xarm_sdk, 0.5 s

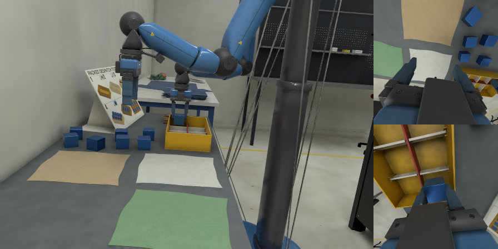R 354 -96 877, 0 0 -100, 100 1 0, 48. L 511 342 1021, 0 0 -100, 0 -100 0, 94. Base. Camera 347 1302 1193, -2 -97 -25, -100 0 7
right.set_servo_cartesian([354.5, -95.6, 877.1, 179.9, -0.2, 90.6])
right.set_gripper_position(431)
left.set_servo_cartesian([511.1, 341.7, 1020.7, -180.0, 0.0, 0.0])
left.set_gripper_position(850)
base.move(0.0, 0.0, 0.0)

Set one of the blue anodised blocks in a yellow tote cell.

right.set_servo_cartesian([353.5, -95.3, 864.8, 179.9, -0.2, 90.6])
right.set_gripper_position(341)
left.set_servo_cartesian([511.0, 341.7, 1020.7, -180.0, 0.0, 0.0])
base.move(0.2, 0.1, 0.0)
